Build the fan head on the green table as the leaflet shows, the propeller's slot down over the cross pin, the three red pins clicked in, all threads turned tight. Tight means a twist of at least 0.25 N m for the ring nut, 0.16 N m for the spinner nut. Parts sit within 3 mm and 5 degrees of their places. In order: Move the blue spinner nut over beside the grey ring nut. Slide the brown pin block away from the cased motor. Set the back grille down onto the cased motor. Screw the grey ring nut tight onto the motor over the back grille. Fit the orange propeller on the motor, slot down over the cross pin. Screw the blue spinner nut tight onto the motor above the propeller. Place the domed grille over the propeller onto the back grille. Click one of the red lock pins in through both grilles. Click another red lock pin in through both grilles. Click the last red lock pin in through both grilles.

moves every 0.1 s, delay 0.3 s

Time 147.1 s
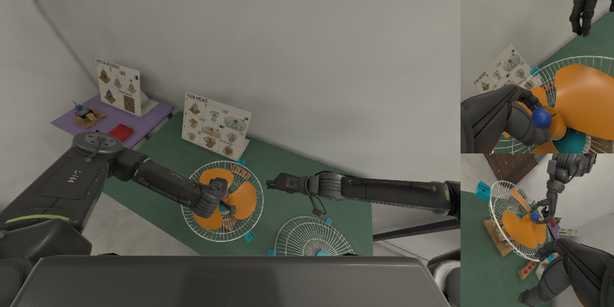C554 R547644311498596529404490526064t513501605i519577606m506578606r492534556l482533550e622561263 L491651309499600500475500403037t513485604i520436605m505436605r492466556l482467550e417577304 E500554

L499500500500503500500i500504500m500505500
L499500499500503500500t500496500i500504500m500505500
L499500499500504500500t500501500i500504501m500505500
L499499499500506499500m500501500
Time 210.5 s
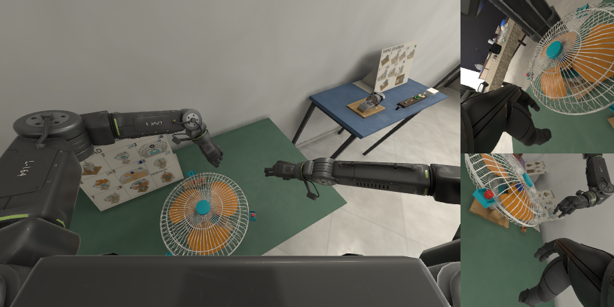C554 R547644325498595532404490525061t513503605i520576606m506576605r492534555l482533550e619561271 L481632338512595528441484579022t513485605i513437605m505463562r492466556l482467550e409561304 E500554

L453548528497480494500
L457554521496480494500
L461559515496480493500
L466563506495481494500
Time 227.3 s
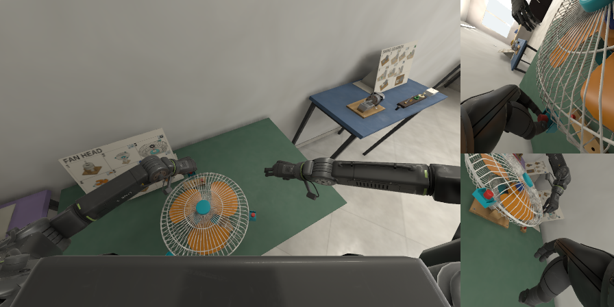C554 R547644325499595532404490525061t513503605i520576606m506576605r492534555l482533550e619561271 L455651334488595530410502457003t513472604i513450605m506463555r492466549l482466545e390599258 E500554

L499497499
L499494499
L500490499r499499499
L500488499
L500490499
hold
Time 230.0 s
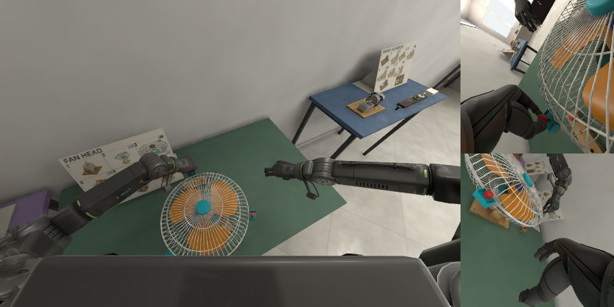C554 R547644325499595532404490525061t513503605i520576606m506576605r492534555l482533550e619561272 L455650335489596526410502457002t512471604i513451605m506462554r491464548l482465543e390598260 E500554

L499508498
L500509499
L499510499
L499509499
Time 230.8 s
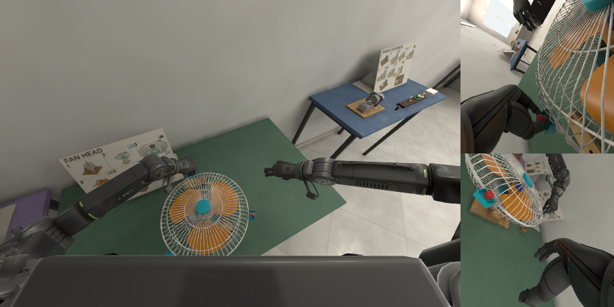C554 R547644325498595532404490525061t513503605i520576606m506576605r492534555l482533550e618561272 L455652335490596527410502457001t509470604i513451605m506462553r491464547l482465543e390599260 E500554

hold
hold
hold
L499501499t504477490i504524489
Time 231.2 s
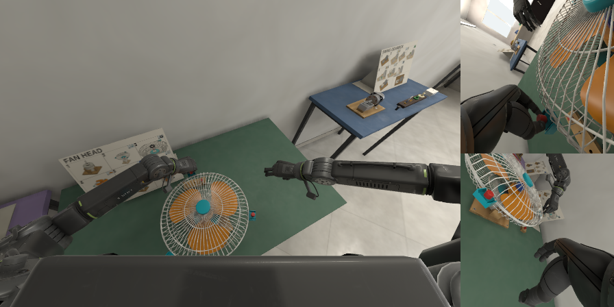C554 R547644325498595532404490525061t513503605i520576606m506576605r492534555l482533550e618561272 L455652335489596526410502457001t510470604i513451605m506462553r491464547l482465543e390599260 E500554

Lt501492497i501509497
Lt500501500i500499500
Lt500501500
Lt501502500i500498500
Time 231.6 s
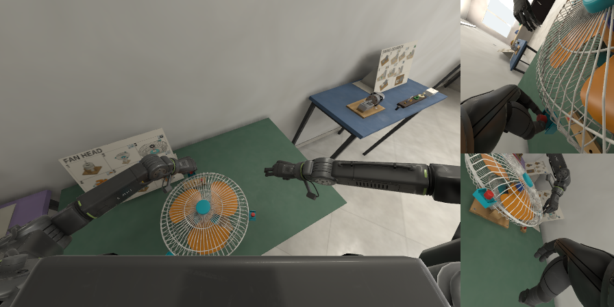C554 R547644325498595532404490525061t513503605i520576606m506576605r492534555l482533550e618561272 L455652335489596526410502457002t510471604i514450606m506462553r491464547l482465543e390598260 E500554

Lt501502500i500498500
Lt501505500i499494500m500500501r500501501l500500501
Lt502506500i499492500m500500502r500500503l501502502
Li499491500m500501506r500501504l500501504
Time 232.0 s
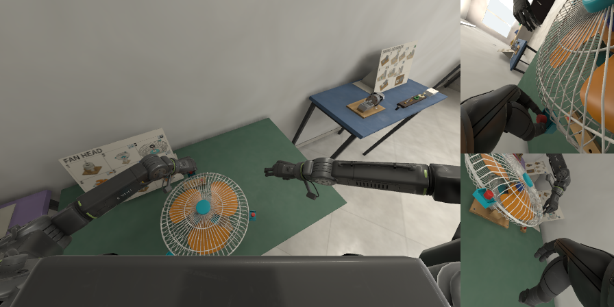C554 R547644325499595532404490525061t513503605i520576606m506576605r492534555l482533550e619561272 L455652335489596526410502457006t510474604i513449605m506462553r491464547l482465543e390598260 E500554

Li499491500m500501504r500503504l500501503
Lt501500501i499491501m500501506r500502505
Li499492501m500500505r500500503l500500501
Li500501500r500499503l500500501
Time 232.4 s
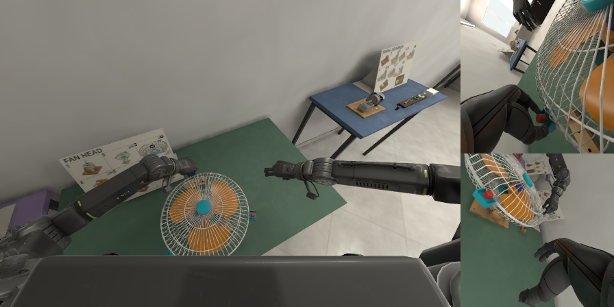C554 R547644325499595532404490525061t513503605i520576606m506576605r492534555l482533550e619561272 L455652335489596526410501457012t512479604i513446604m506463556r492464550l482467545e390598260 E500554

Li500504500r500500502l500500501
Lt501503499i501502500l500500501
L500498499l501500501
L500496499t500503500i500499500l501500501
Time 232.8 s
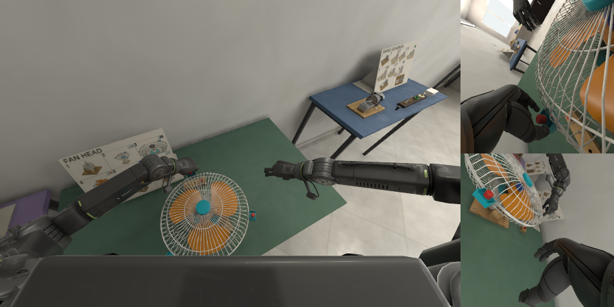C554 R547644325499595532404490525061t513503605i520576606m506576605r492534555l482533550e619561271 L455652335489596526410501457016t512479605i512439605m506463562r492466554l482467547e390598260 E500554

L500493499l500500501
L500491499l500500501
L499487499l500500501
L499484499
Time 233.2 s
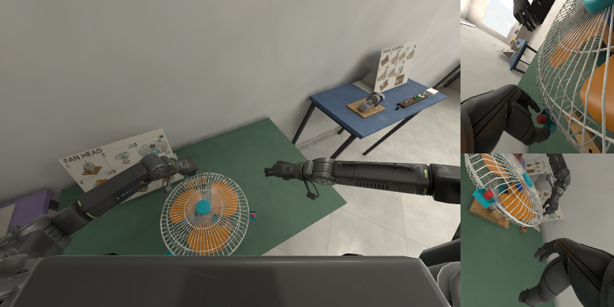C554 R547644325499595532404490525061t513503605i520576606m506576605r492534555l482533550e619561271 L455651335489596526410501457018t513482604i513440605m506463562r492466555l482467548e390598260 E500554

L499487499
Ll500500501
hold
hold
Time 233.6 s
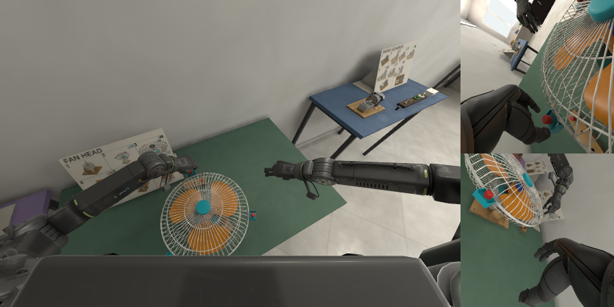C554 R547644325499595532404490525061t513503605i520576606m506576605r492534555l482533550e619561271 L455647335489596526410502457018t512483605i513440605m506463562r492466555l482467549e389597260 E500554

L500499499
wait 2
L500504498
L500508498
L500511498
L500512498
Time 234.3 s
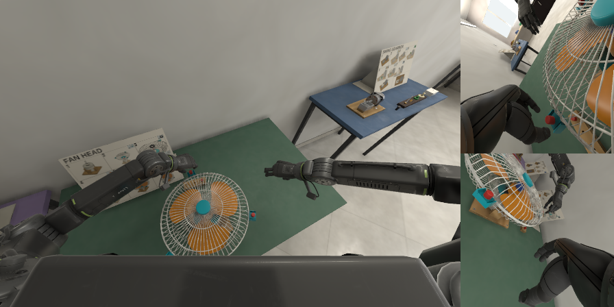C554 R547644325499595532404490525061t513503605i520576606m506576605r492534555l482533550e619561271 L455646335489596526410501457018t512483605i513440605m506463562r492466555l482467550e388596260 E500554

L500509498
L500505498500499500500
hold
hold
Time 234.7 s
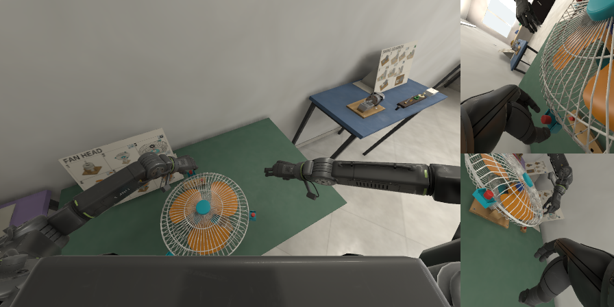C554 R547644325499595532404490525061t513503605i520576606m506576605r492534555l482533550e619561271 L455649334489596526410501457018t512483605i513440605m506463562r492466555l482467550e389598260 E500554

hold
Lt500496500i500502500
Lt500494500i500505500
Lt500494500
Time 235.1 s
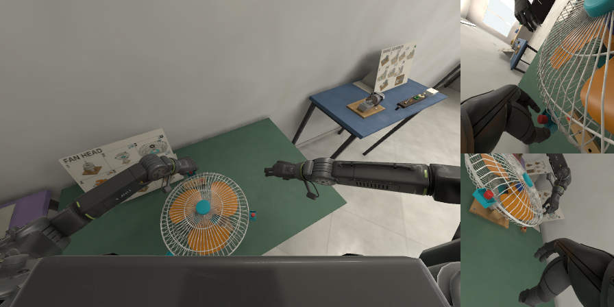C554 R547644325499595532404490525061t513503605i520576606m506576605r492534555l482533550e619561271 L455651334489596526410501457018t512483605i513440605m506463562r492466555l482467550e390598259 E500554

Lt500494500i500505500
Lt500495500i500505500
Lt500495500i500505500
Lt500495500i500505500
Lt500494500i501505500
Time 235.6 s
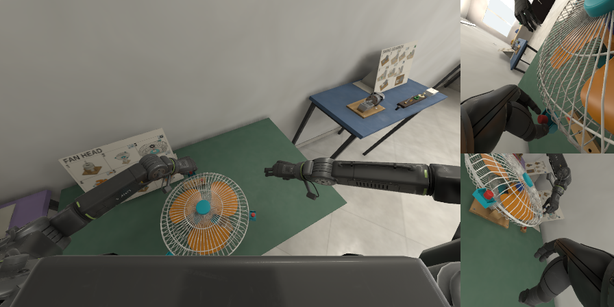C554 R547644325499595532404490525061t513503605i520576606m506576605r492534555l482533550e619561271 L455651334489596526410501457010t512476605i513444605m506463562r492466555l482467550e390598259 E500554

Lt500496499i500503499
Lt501492497i501508497m500500499r500500499l501500499
Lt501488495i502512495m500500497r500500497l501500498
hold
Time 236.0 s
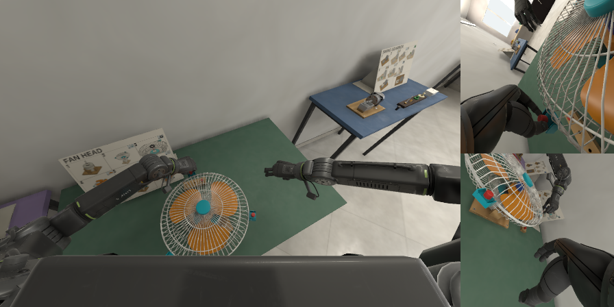C554 R547644325499595532404490525061t513503605i520576606m506576605r492534555l482533550e619561271 L455651334489596526410501457004t512472605i513448606m506463562r492466555l482467550e390598259 E500554

Lt501487496i502512496m500500497l501500498
Lm500500497r500500498l500500498
Lr500500498
Lm500500497r500500498l500500498
hold
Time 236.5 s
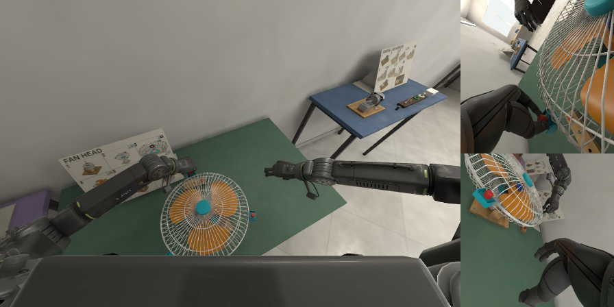C554 R547644325499595532404490525061t513503605i520576606m506576605r492534555l482533550e619561271 L455651334489596526410501457002t513471604i513450605m506463559r492466553l483467548e390598259 E500554

Lm500500498r500500498l500500498
Lm500500498r500500498
hold
Lm500500498r500499498l500499498
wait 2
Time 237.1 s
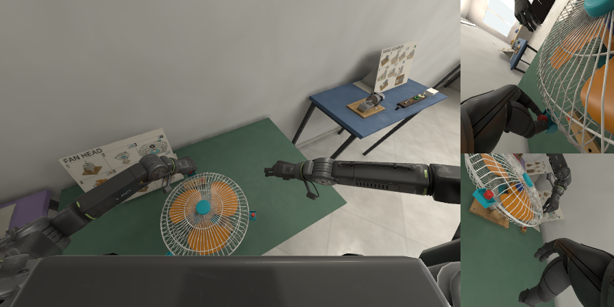C554 R547644325499595532404490525061t513503605i520576606m506576605r492534555l482533550e619561271 L455651334489596526410501457002t513471605i513449605m506463554r492467549l482467545e390598259 E500554

L500497499
L500494499
L499491499m500499499r500499499l500499500
L499488499
L500490499
hold
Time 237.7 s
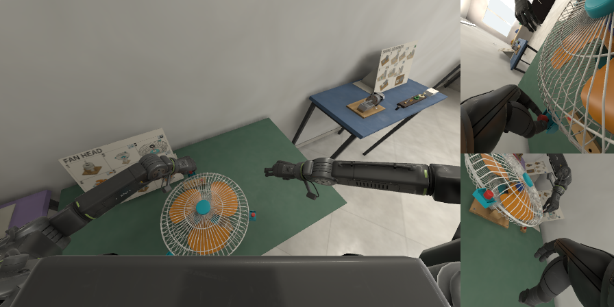C554 R547644325499595532404490525061t513503605i520576606m506576605r492534555l482533550e619561271 L455650334489596526410501457002t513471605i513449605m506463553r492466548l482466543e390598259 E500554

hold
hold
hold
L500501499498501500500
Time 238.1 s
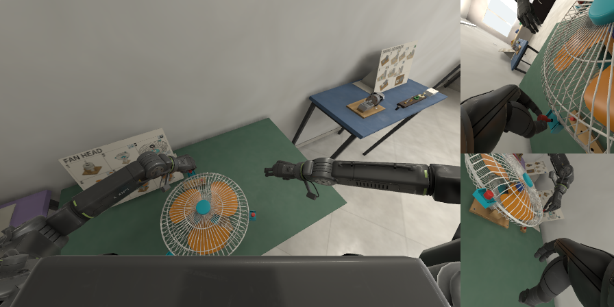C554 R547644325499595532404490525061t513503605i520576606m506576605r492534555l482533550e619561271 L455647334489596526410501457003t512471605i513449605m506462552r492465547l482465543e389597259 E500554

L500504500497501499500
L500507500
L500508500
L500506499499500500500
hold
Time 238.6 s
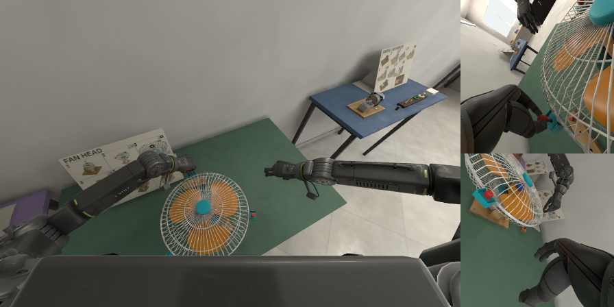C554 R547644325499595532404490525061t513503605i520576606m506576605r492534555l482533550e619561271 L455648334490597524410501457003t512471605i513449605m506462552r492465547l482465543e389597260 E500554

hold
hold
Lt503488496r499499500
hold
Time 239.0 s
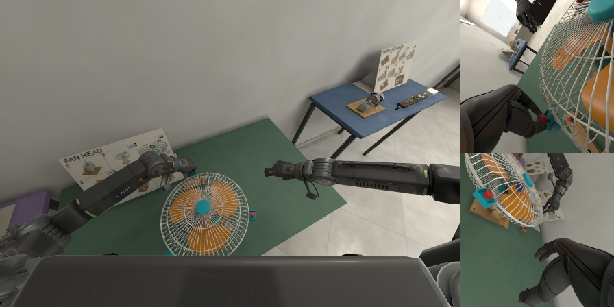C554 R547644325499595532404490525061t513503605i520576606m506576605r492534555l482533550e619561272 L455650334490597523410501457003t512471604i513449605m506462552r492465547l482465543e390598260 E500554

hold
Lt504480492i504520492m500500501r500500501
L499502499t505471486i506529485
Lt505470484i506530483
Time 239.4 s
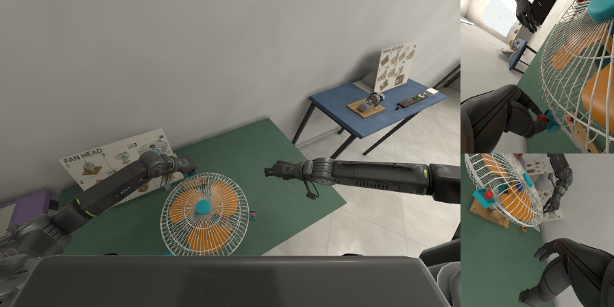C554 R547644325499595532404490525061t513503605i520576606m506576605r492534555l482533550e619561272 L455650334490597523410500457003t512471604i513449605m506462552r491464547l482465543e390598260 E500554

L499503499t505470484r500500499
L500505499
L500506499i506530483
L500506499e500500502
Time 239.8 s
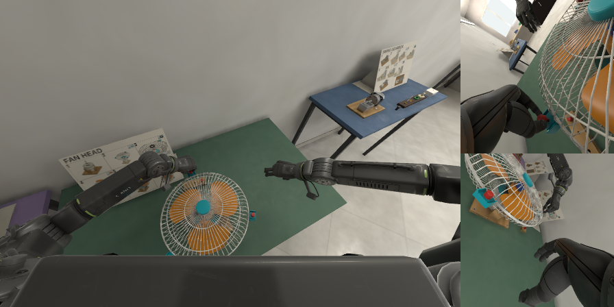C554 R547644325499595532404490525061t513503605i520576606m506576605r492534555l482533550e619561272 L455650334490597523410501457001t513470604i513450605m506462553r491464548l481465543e390598260 E500554

L499508498
L499509499
L499510499
hold
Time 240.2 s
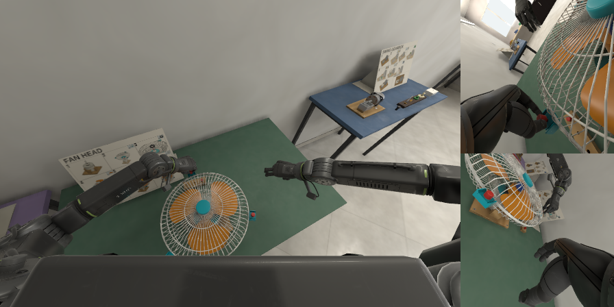C554 R547644325499595532404490525061t513503605i520576606m506576605r492534555l482533550e619561272 L455651335490597523410501457001t512470604i513450605m506462553r491464547l482465543e390598261 E500554

hold
L499501500
L499498499
hold
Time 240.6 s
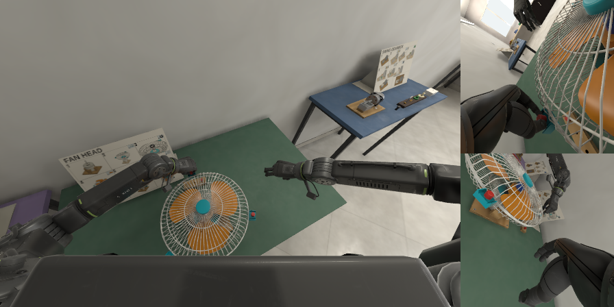C554 R547644325498595532404490525061t513503605i520576606m506576605r492534555l482533550e618561272 L455652335490597523410501457001t512470604i513450605m506462553r491464547l482465543e390598261 E500554

hold
hold
R498504502492504501500 Lt504477490i505523489
R498509505485509501500 L500497499501500500500t501492497i501508497
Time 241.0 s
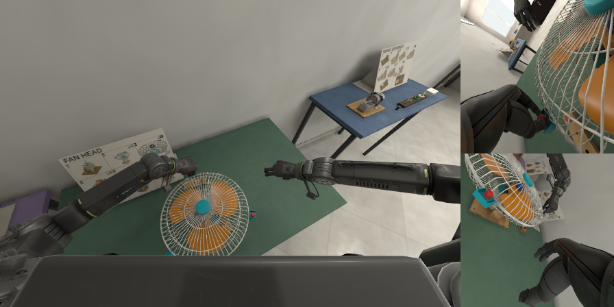C554 R547644325499595532404490525061t513503605i520576606m506576605r492534555l482533550e619561272 L455652334490597523410501457001t513470604i513450605m506462553r491464547l482465543e390598260 E500554

R503513511482512501500 L500489499t500501500i500499500
R510515515482514501500e480484532 L499480500t500501500i500499500
R518515519484514501500e486492521 L498472500501501498500t500501500i500499500
R525514522486514500500e494508507 L497469500503503497500t500504500i500497500m500500501r500500501l500500501
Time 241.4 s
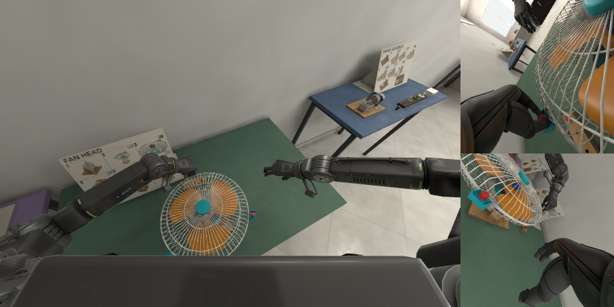C554 R546646326499597523405491531061t513503605i520576606m506576605r492534555l482533550e617559275 L455652334490597523410501457003t513471604i513449605m506462553r491464547l482465543e390598260 E500554

R534513525489513501500 L494464503507509494500t500510500i500491500m500501504r500500503l500502502
R542512529492511501500 L491459507510513493500m500502506r500501503l501503503
R548509531497507501500 L492459511509515495500t499507500m499500505r500502505l500501503
R550507531502501500500 L495464512506513498500m499500505r500501503l501500502
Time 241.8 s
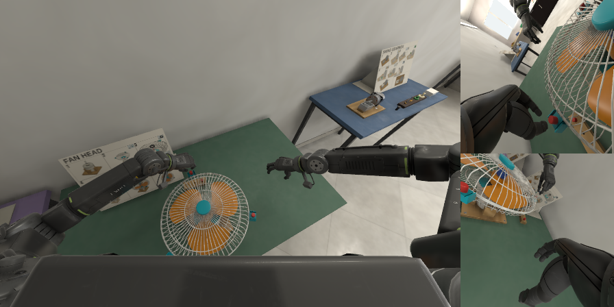C554 R552651331500600506411498546061t513503605i520576606m506576605r492534555l482533550e613557282 L455644334492596525409503459006t513473604i513447605m506462554r491464547l481465543e388595260 E500554

R547505530509493498500 L498476509503509499500r500500503l500500502
R541505528514486496500 L499487504501505500500m500501503r500500503
R529506523519482493500 Lm500500501r500500502
R518508517522480491500 Lm500500501r500500502l500500501
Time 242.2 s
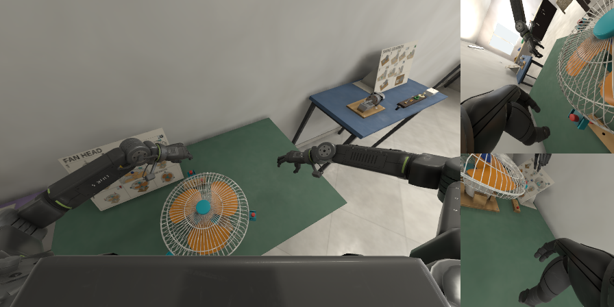C554 R567654341500600502414499551061t513503605i520576606m506576605r492534555l482533550e614565278 L453631338501594534404511474018t513482604i513440605m505463560r492466552l482467547e383588261 E500554

R508510512522480490500 Lr500500501l501500501
R503510509520483490500 Ll501500501
R500508505514488493500 Ll501500501
Ll500500502
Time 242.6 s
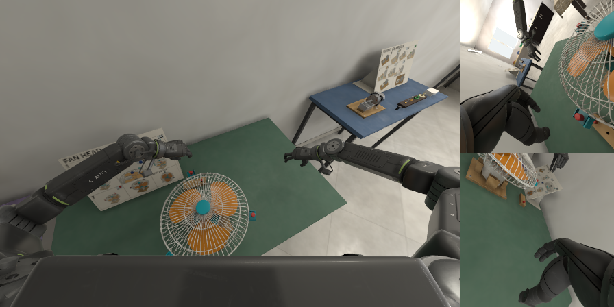C554 R576657349505597522406497533061t513503605i520576606m506576605r492534555l482533550e614572275 L452629339502594534403511477018t512482604i513440605m505463562r492466555l482467548e383587262 E500554

hold
L500499499l500500501
hold
hold
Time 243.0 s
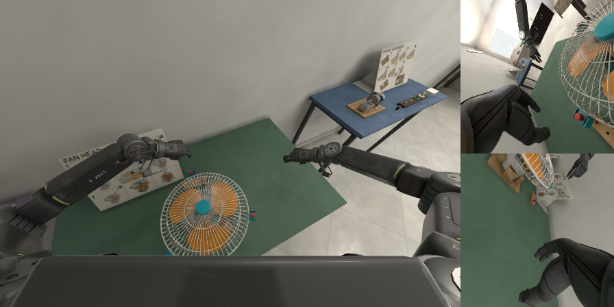C554 R577659352508593536402500521061t513503605i520576606m506576605r492534555l482533550e613575274 L452629339502594534403511477018t512482604i513440605m505463562r492466555l482467550e383587262 E500554

hold
B500500505
B499500514
B498500525
B497500535
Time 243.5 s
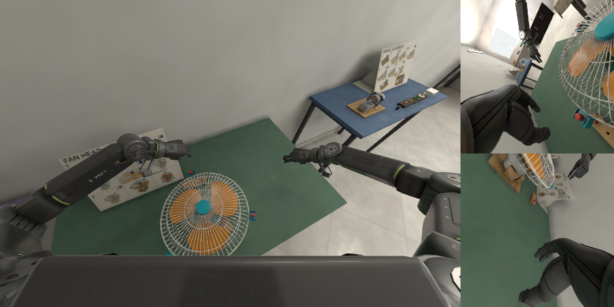C554 R577659352508593537402501520061t513503605i520576606m506576605r492534555l482533550e613576274 L452629339502594534403511477018t512482604i513440605m505463562r492466555l482467550e383587262 E500554

B496500544
B495500553
B495499560
B495499566
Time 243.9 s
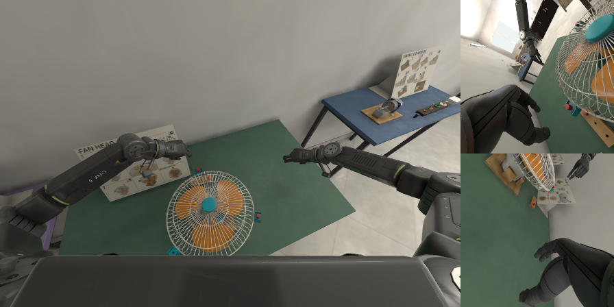C554 R577659352508593537402500520061t513503605i520576606m506576605r492534555l482533550e614576272 L452629339502594534403511477018t512482604i513440605m505463562r492466555l482467550e383587264 E500554

B494500571
B494500575
B494499578
B493499579
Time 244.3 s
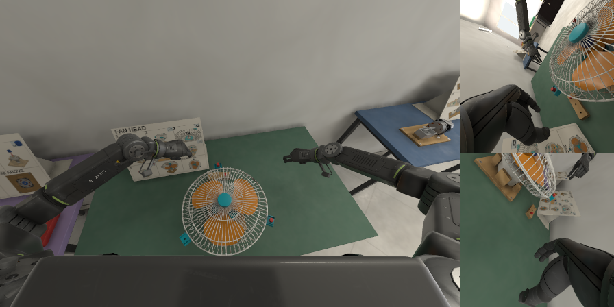C554 R577659352508593537402500520061t513503605i520576606m506576605r492534555l482533550e614576271 L452629339502594534403511477018t512482604i513440605m505463562r492466555l482467550e384587266 E500554

R500499499 B493500578
B494500576
B494499573
B494499569
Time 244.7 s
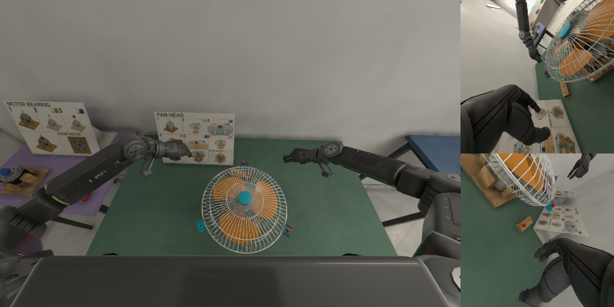C554 R577659352508593537402501520061t513503605i520576606m506576605r492534555l482533550e615576271 L452629339502594534403511477018t512482604i513440605m505463562r492466555l482467550e384587266 E500554

B495500563
B496500555
B496500547
B497500539
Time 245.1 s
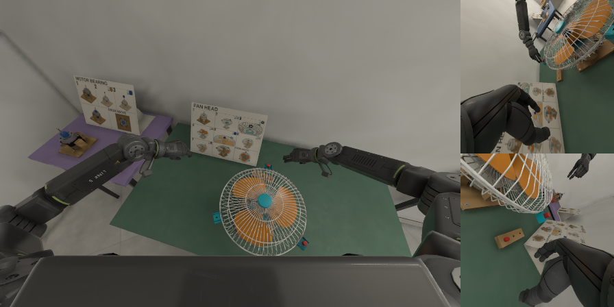C554 R577659352508593537402501520061t513503605i520576606m506576605r492534555l482533550e614576272 L453629339502594534403511477018t512482604i513440605m505463562r492466555l482467550e384587265 E500554

B498500529
B498500519
B499500509
hold
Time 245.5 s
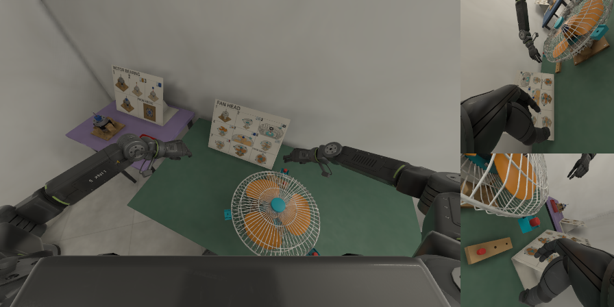C554 R577659352508593537402501520061t513503605i520576606m506576605r492534555l482533550e614576273 L453629339502594534403511477018t512482604i513440605m505463562r492466555l482467550e384587264 E500554

hold
hold
Rt500499500i499501500m499497500
Rt500496500i497505500m498485495
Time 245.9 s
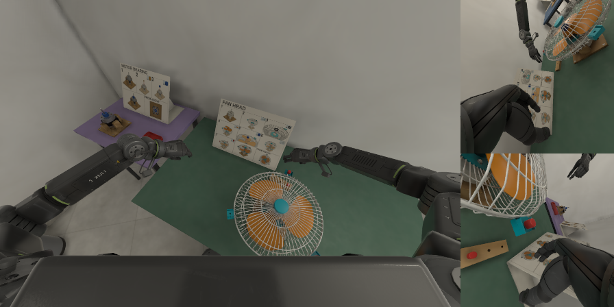C554 R577659352508593537402501520061t513503605i520576606m506576605r492534555l482533550e613576275 L453629339502594534403511477018t512482604i513440605m505463562r492466555l482467550e383587262 E500554

Rt500491500i495510500m499467479
Rt500489499i494511499m500465465
Rt500491498i495508498m500476464
Rt500495499m500491477
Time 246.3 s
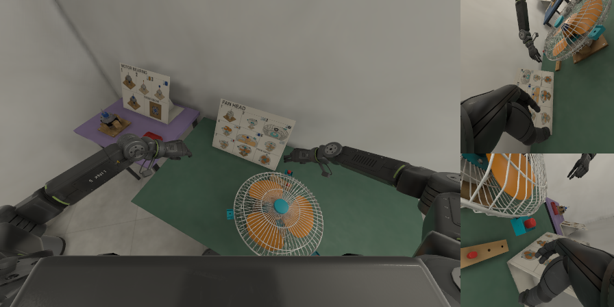C554 R577659352508593537402501520060t513500605i518579606m504567603r492534555l482533550e613576274 L453629339502594534403511477018t512482604i513440605m505463562r492466555l482467550e383587262 E500554

Rm501498494
Rm500500497
hold
hold
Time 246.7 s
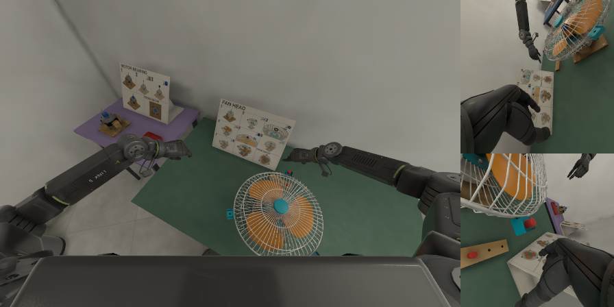C554 R577659352508593537402501520060t513490603i513587604m505537564r492534555l482533550e613576274 L452629339502594534403511477018t512482604i513440605m505463562r492466555l482467550e383587262 E500554

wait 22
R506513499t500506501i500498500
R512528499499500500500t500512501i500493501
R515543495t500516501i500488501
R514551488498501499500t500513500i500490499
R505551475497501501500t500512500i500494499
R496546463495501502500t500507500i500494499
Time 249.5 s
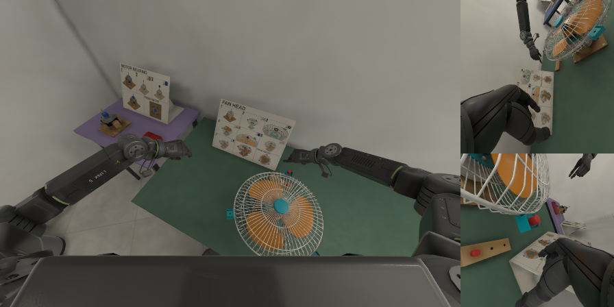C554 R579662352508593537402501520053t513495604i513583606m505537563r492534555l482533550e612578275 L453629339502594534403511477018t512482604i513440605m505463562r492466555l482467550e383587262 E500554

R489534458496500502500t500507500i500495500e500515485
R486523460498499501500e505506485
R489512471i500495500
Rt500502500i500495500
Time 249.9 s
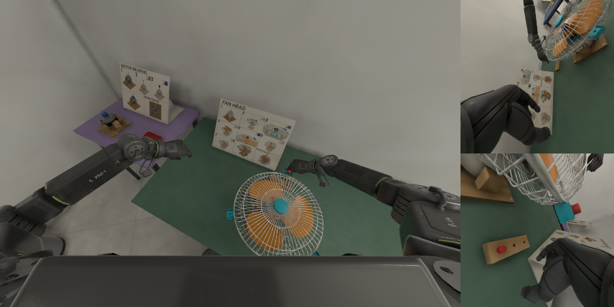C554 R581678346507594533402500521032t513510604i513573605m505537563r492534555l482533550e607588273 L452629339502594534403511477018t512482604i513440605m505463562r492466555l482467550e383587262 E500554

Rt500504500i500495500
Rt501517497i501483497m500500498r500500498l501500499
R500500499t500504499i500495499m501500500r500499500l501500500
Rt500497500i500502500
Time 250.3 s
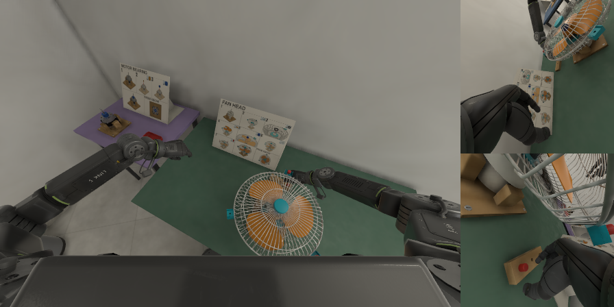C554 R577684336506595532402500520025t513514604i513566605m505537563r492534555l482533550e609590269 L452629339502594534403511477018t512482604i513440605m505463562r492466555l482467550e383587262 E500554

Rm500500501r500500501l500500501
hold
hold
hold
